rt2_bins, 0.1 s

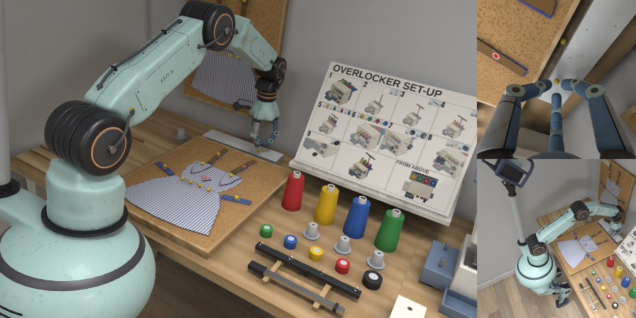R 613 -64 42, 0 1 -100, 100 -3 -1, 18, tips 0 -17 146, 15 9 146, -15 9 146. Base. Camera -525 -574 668, 78 40 -49, 50 -86 9

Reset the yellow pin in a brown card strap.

0 128 128 123 128 128 128 222 128 128 128 128 128 128 128 128 128 128 128 128
